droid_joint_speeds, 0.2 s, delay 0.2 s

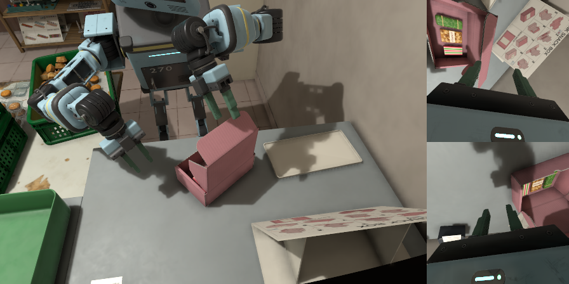R joints 114 33 -62 87 84 -87 22, 622 -138 162, 28 36 -89, -52 84 18, 36. L joints 148 13 -89 73 77 -104 -4, 627 109 314, 50 30 -81, 69 43 59, 70. Torso joints 363. Base. Camera 1128 -11 808, -64 11 -76, 20 98 -2

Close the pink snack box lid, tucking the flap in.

[0.00, -0.01, 0.00, -0.01, 0.00, 0.00, 0.00, 0.68, -0.01, -0.07, 0.01, -0.20, 0.03, -0.03, -0.14, 0.36, 0.000, 0.000, 0.000, 0.00]
